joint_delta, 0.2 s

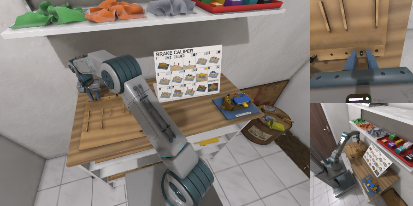R joints -26 47 9 67 -7 66 -143, 607 334 51, 0 1 -100, 3 100 1, 24. Torso joints 461. Base. Head -15 49. Camera -1 130 610, 64 -17 -75, -26 -96 0

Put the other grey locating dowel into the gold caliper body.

R497503498494498506502476 B500500500 E501500
